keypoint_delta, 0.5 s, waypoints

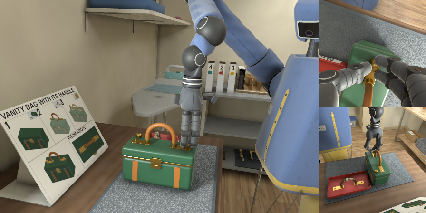R 105 333 791, 0 100 -1, 0 -1 -100, 4, tips 0 -13 174, 15 12 176, -15 13 177. Camera 496, 1 27 96, 100 -5 0

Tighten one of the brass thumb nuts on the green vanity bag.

R502500499519500498482500503t500500501i500501501m500499500
